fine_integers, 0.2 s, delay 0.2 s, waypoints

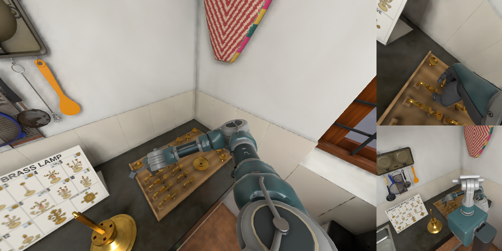R 541 -152 90, 0 0 -100, 100 -2 0, 16, tips 15 25 124, 15 68 125, 6 44 74, -10 41 66, -21 39 60. Base. Head -40 38. Camera 120 -60 701, 60 -51 -62, -64 -77 0
54080,-15195,8962,-22376,-22029,-71,1601,1524,2474,12414,1500,6800,12493,631,4351,7381,-1013,4062,6641,-2111,3875,5995,0,0,0,-6974,6609

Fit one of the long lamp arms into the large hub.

54141,-15266,8801,-22367,-22057,-62,1593,1569,2465,12358,1470,6834,12495,625,4335,7355,-1020,4085,6634,-2191,3982,5878,-53,32,2,-6975,6609
